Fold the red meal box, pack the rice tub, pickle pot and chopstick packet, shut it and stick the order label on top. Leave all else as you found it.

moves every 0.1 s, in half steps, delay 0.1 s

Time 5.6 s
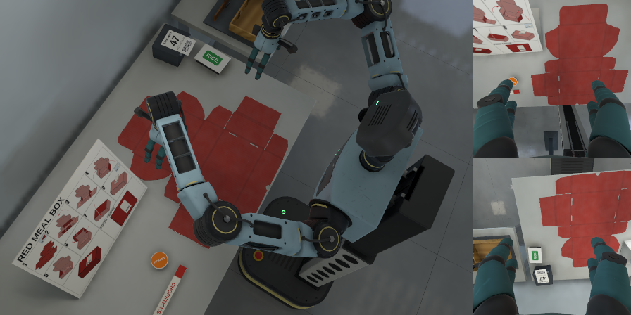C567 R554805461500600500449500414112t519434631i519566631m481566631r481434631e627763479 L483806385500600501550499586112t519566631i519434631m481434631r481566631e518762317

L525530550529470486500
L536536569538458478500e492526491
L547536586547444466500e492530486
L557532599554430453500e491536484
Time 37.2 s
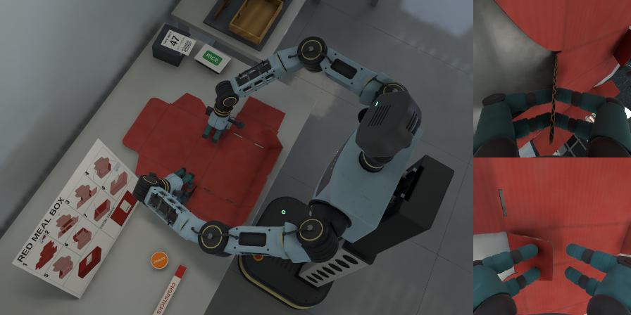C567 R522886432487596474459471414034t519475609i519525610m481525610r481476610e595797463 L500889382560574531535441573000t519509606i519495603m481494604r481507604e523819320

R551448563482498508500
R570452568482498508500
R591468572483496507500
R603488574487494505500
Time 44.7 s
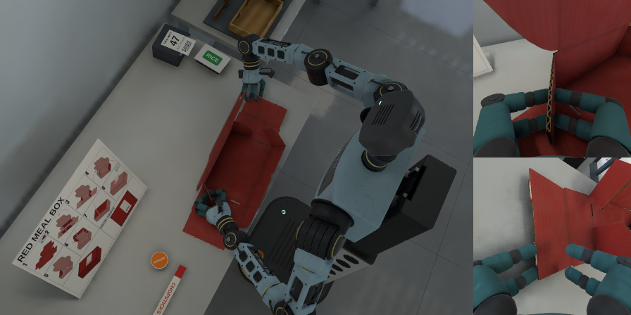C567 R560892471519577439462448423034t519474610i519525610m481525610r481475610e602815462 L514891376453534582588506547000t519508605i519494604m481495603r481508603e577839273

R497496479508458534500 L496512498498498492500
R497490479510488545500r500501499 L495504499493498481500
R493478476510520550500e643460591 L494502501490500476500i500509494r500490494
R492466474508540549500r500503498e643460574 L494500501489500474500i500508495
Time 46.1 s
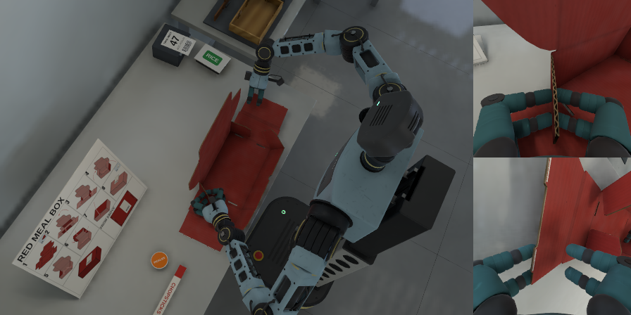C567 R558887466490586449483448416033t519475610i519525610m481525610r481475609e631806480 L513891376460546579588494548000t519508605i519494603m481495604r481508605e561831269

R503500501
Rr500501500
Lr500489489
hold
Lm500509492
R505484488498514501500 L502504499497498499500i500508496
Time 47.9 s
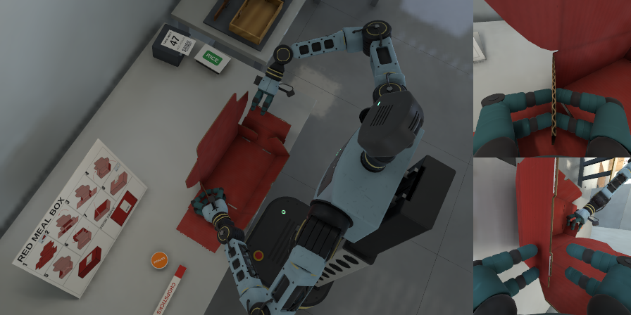C567 R556858439467559426475419447035t519475610i519526610m481525610r481474610e646801483 L513890376461548579588493547000t519508605i519495603m481495604r481508604e559830269

R494492482r500500499 L507520496513498534500
R504494484493500504500 L505522493510498529500t500495497
R520496475493500504500 L505520493
R531494461489500504500 L502520492t500495496i500509493m500508494r500490493
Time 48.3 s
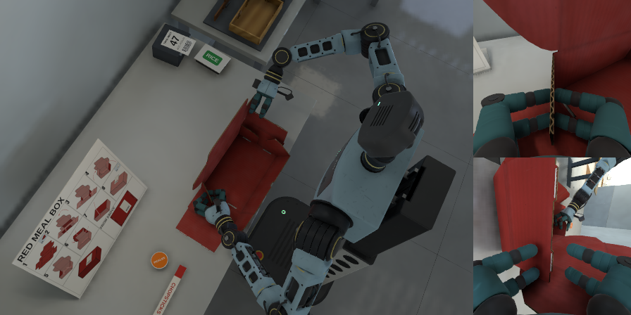C567 R555856434464551422479414454035t519475610i519526611m481525610r481475609e647802482 L514891376454534582588504547000t519508605i519494604m481495603r481508603e577840273

R538494450487500505500r500500501
R539494447487500505500r500499501 L502520492499498503500
R536494451487500505500
R527496463r500499501
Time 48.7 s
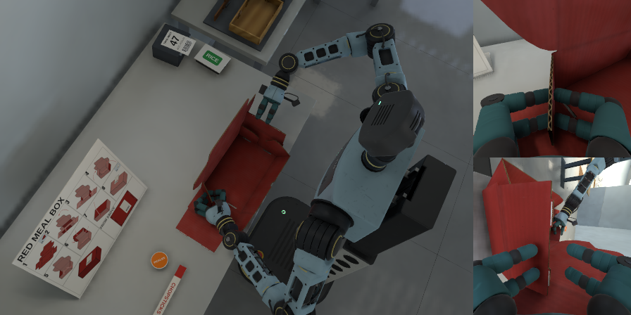C567 R560855428463545419481411459035t519475610i519526611m481525610r481475609e651802482 L514891376453533582588506548000t519507605i519494604m481495603r481508604e577840274

R516498477
R506498487
Rr500499501
hold
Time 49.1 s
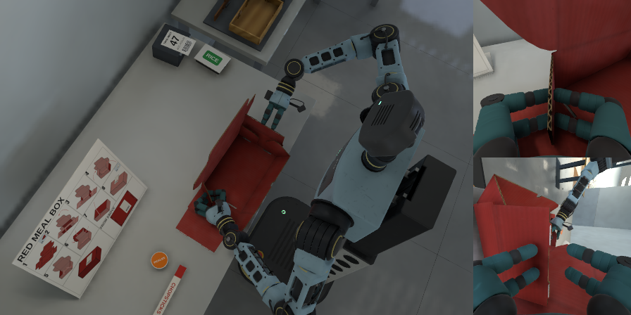C567 R564854424462541417483409463035t519475610i519526611m481525610r481474610e654802481 L514891376453534582588506548000t519507605i519494604m481495603r481508604e577840274

hold
R520504470484512509500
R537510448473522513500t500499501i500501500m500501501r500499501
R536524451475522512500
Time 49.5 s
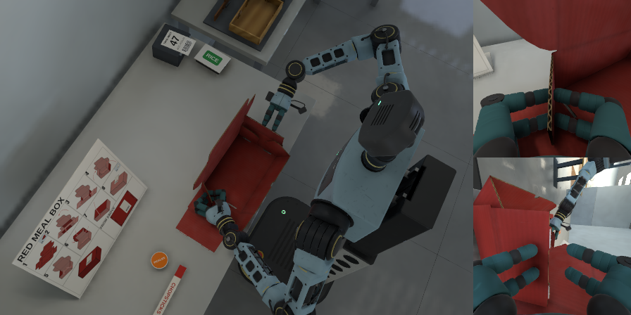C567 R566855420456534417485406470035t519474610i519526611m481525610r481474610e657803480 L514891376453534582588506548000t519507605i519494604m481495603r481508604e577840273

R523534473487514505500r500498502
R509542492502506499500m500501501
R504544502514502492500t500498502i500502502m500502502r500496504
R505540504530500480500r500495504
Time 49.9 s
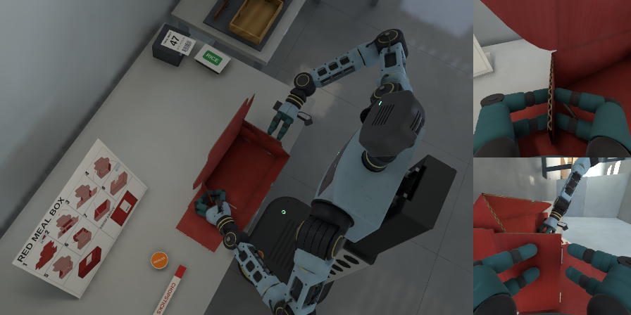C567 R569860417450530418485404475036t519474610i519526611m481526611r481474611e660805479 L514891376453534582588506548000t519507605i519494604m481495604r481508604e577840273

R507532508544498472500t500494505i500505504m500505504r500491506
R505522509554498469500t500494505m500505504r500491506 L500520493
R502516511555500468500t500492505i500508506m500509507r500490506
R500512512549502474500m500509506r500495503
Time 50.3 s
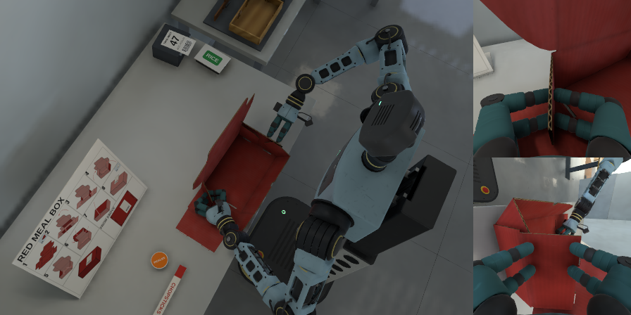C567 R571865419458554428472416453046t519468616i519530614m481530614r481467617e659802480 L514891376453534582588506548000t519507605i519494604m481495604r481508604e578840274

R500512512537502481500t500494505i500508508m500513510r500495506
R500512512t500495506i500506507m500512509r500497505
R500512512507500496500t500496507i500505508m500511510r500496507
R501516509492500502500t500497507i500504507m500509509r500496506
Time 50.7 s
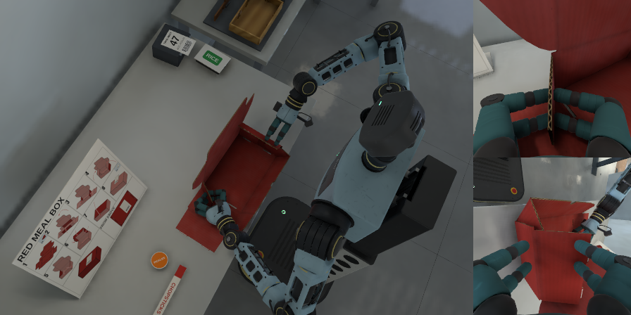C567 R572868421463571439464429439063t519460623i519540623m481544625r481460623e657799482 L514891376453534582588506548000t519507605i519494604m481495604r481508604e577840274

R500520504480500505500t500497507i500504507m500508509r500496507
R503522498463504492500t500497505m500503506
R504522491448506475500t500496504i500504504m500502504r500497504
R506518490447506468500
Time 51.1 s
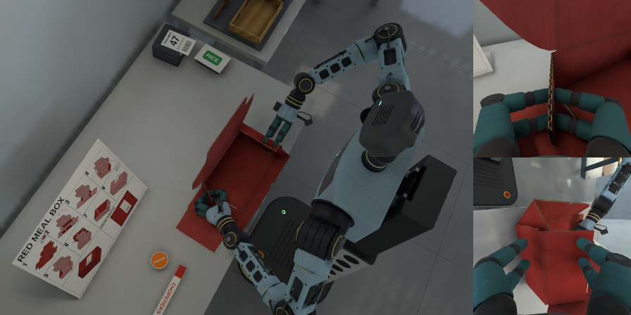C567 R573871422463562430463422450071t519457630i519544630m481552633r481456629e657800481 L514891376453534582588506548000t519507605i519494604m481495604r481508604e577840274

R506514490456508472500t500495501i500504501m500500501r500496501
R505512493466508478500i500503500m500497500
R505512493474508483500t500495500i500505500m500498500r500495500
R506512494477508484500m500497499
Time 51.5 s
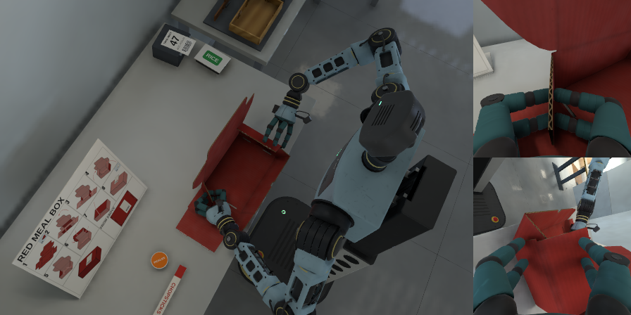C567 R575872420468547418450418473079t519452631i519548631m481556633r481453631e655806480 L514891376453534582588506548000t519507605i519494604m481495604r481508604e577840274

R506512494479508484500t500495500i500506500m500498500r500494500
R508512493479508484500m500496500
R508510493481508483500t500495500i500506500m500497500r500494500
R508510493483508482500i500504500
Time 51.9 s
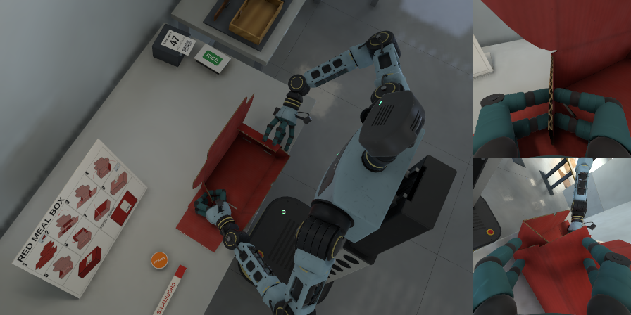C567 R576874419467538414443419486090t519447631i519553631m481560631r481447631e655808479 L514891376453534582588506548000t519507605i519494604m481495604r481508604e577840274

R508510493485508483500t500495500i500505500m500497501r500494500
R508508493487508482500i500504500r500496500
R509508492487508482500t500495500i500505500m500497502r500495500
R509508492490510483500
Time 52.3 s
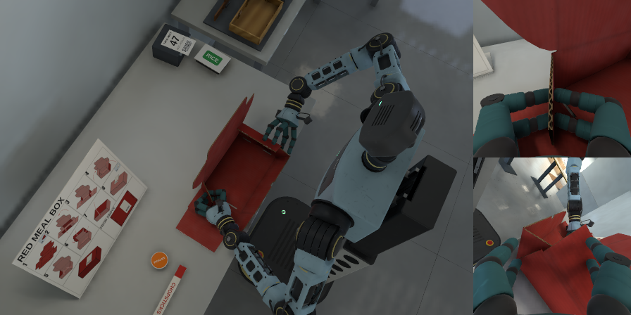C567 R578875418466533412436423496101t519442631i519558631m481564630r481441631e655810479 L514891376453534582588506548000t519507605i519494604m481495604r481508604e577840274

R508508491496516481500m500494503
R508506486517530481500m500491504r500499500
R506502483535542480500m500489504
R503498485533536485500m500487504e547468498
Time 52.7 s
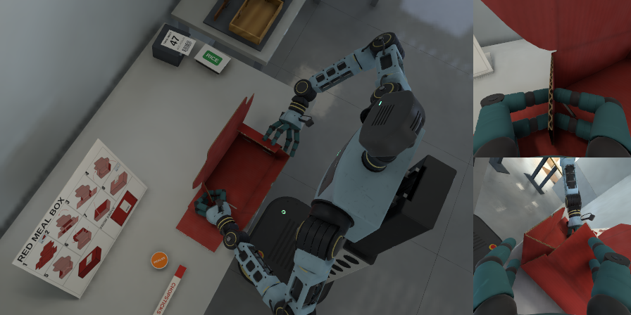C567 R579876417457541419428430503107t519439631i519561631m481569629r481439631e660807479 L514891376453534582588506548000t519507605i519494604m481495604r481508604e577840274

Rm500485505e539492491
R497496495507510496500m500484505e531512486
Rm500484504e528520484
Rm500484504e526526480
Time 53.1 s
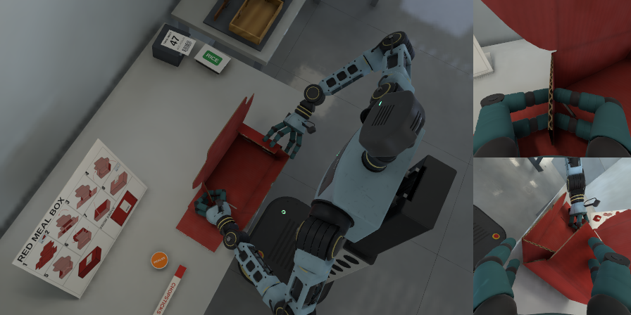C567 R579875416450548428427432505107t519439631i519561631m481566630r481439631e665806477 L514891376453534582588506548000t519507605i519494604m481495604r481508604e577840274

Rm500484504e525528479
Rm500484504e527532475
Re528536472
Rm500484503e531540466
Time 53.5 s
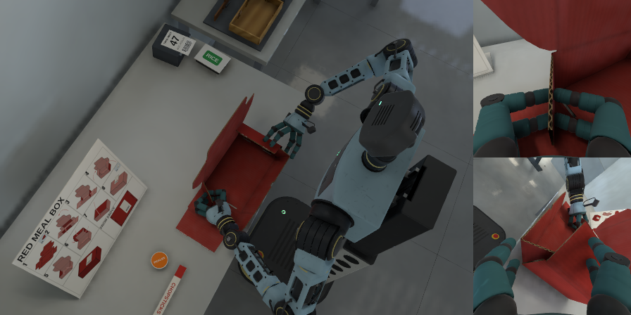C567 R579875416450548428427432505107t519439631i519561631m481563631r481439631e669810474 L514891376453534582588506548000t519507605i519494604m481495604r481508604e577840274

R500504496505502497500t500501500i500498500m500491502r500502500e530538464
R499506494517512493500t500505501i500493502m500490503r500508502e527512479
R499506491531524489500t500509502i500487503m500486504r500514503
R497500488538532490500t500502500i500498500m500494501r500502500
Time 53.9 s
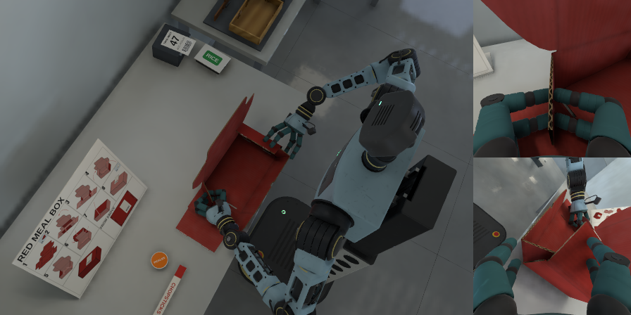C567 R579875416448552432426433505101t519441632i519558632m481564630r481442632e674815469 L514891376453534582588506548000t519507605i519494604m481495604r481508604e577840274

R492494491532526495500t500501500i500498500m500492502r500502500
R490492494521514500500t500502500i500494500m500488502r500504500
R488494500513504502500t500506501i500490501m500485503r500509501
R488496500508498502500t500504501i500494501m500490502r500506501
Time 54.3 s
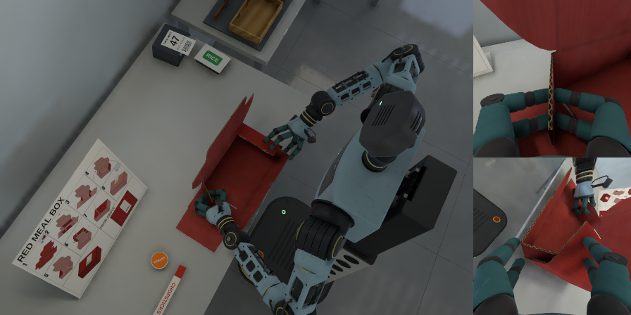C567 R579875415442563448425434503092t519445632i519553632m481558632r481448633e675811470 L514891376453534582588506548000t519507605i519494604m481495604r481508604e577840274

R488498500506496503500t500506501i500491501m500488502r500508501
R488498500506496503500t500505500m500490501r500506500
R489500502507494505500t500505500m500490501
R489500502506492506500t500504499i500493500m500491500r500504499
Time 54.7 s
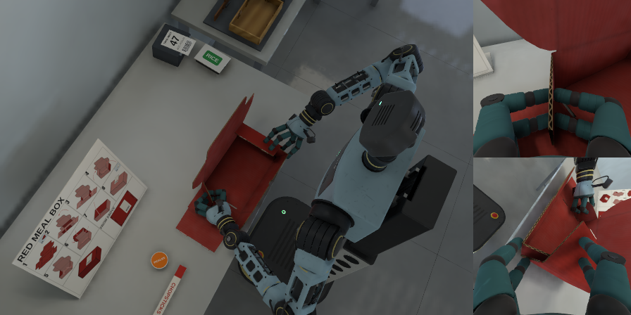C567 R577875416441563450427432500081t519450633i519548633m481551633r481456633e675811470 L514891376453534582588506548000t519507605i519494604m481495604r481508604e578840274

R489500502504490507500t500505500i500493500m500491500r500505499
R489500502503490505500t500505499i500492499m500491499r500505499
R488502500505490504500t500506499i500491499m500490499r500507499
R488502500506490506500t500506499i500490499m500490499r500507499
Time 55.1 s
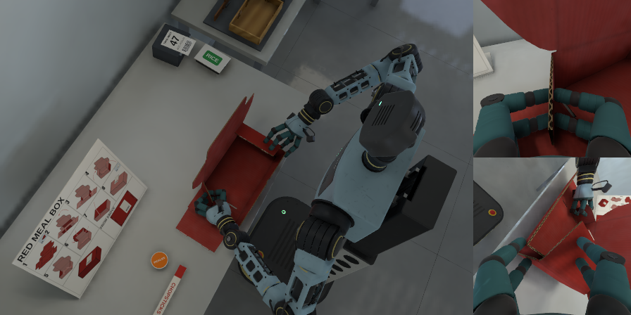C567 R576874416441562448430429495073t519454632i519544632m481546632r481459632e674812471 L514891376453534582588506548000t519507605i519494604m481495604r481508604e577840274

R485504497507490505500t500508499i500489499m500489499r500509499
R484506496508490507500t500508500i500489499m500488499r500511499
R481508495510488506500t500508500i500490499r500511497
R480508493510488506500m500490499
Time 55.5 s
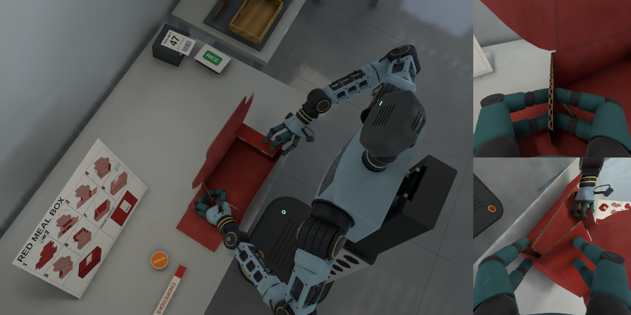C567 R575875416442562447432427488062t519460631i519538631m481541631r481460631e673813471 L514891376453534582588506548000t519507605i519494604m481495604r481508604e577840274

Rt499502499i500497499m500495500r500507498
R496500498499500498500 L495502499500500500500
hold
Ri500499499m500495500r500507498
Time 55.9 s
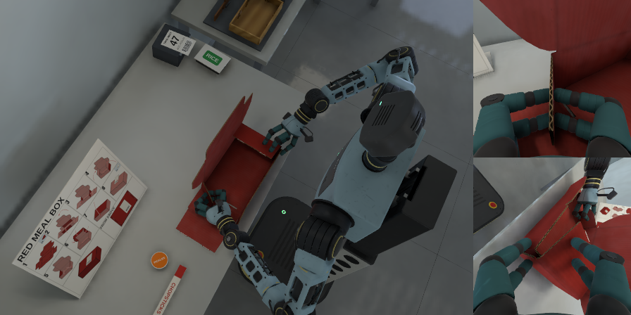C567 R574875416444563447433427484057t519462630i519535631m481539631r481461629e672815470 L514891376453535581588506548000t519507605i519494604m481495604r481508604e577839273

R499500498500502500500
Ri500498499 L500504500
Rt500503499i500497499m500493500r500506499
Rt500504499i500495499m500491500r500507499
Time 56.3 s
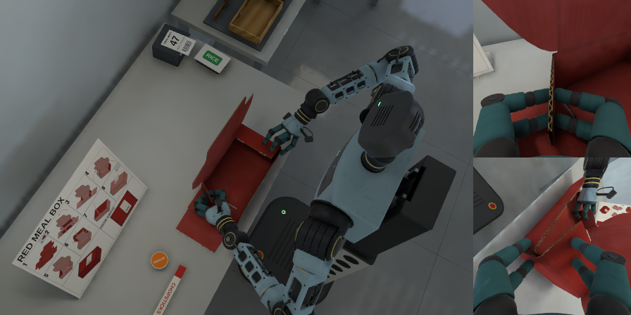C567 R574875416443563447433427485057t518462630i519535630m481540631r481463628e672814471 L514891376453534582588506548000t519507605i519494604m481495604r481508604e576839273

L500506500503502501500
Rt500503499i500496499 L502506499503510498500
Rr500506499 L503510501502518496500
L503512501504524495500
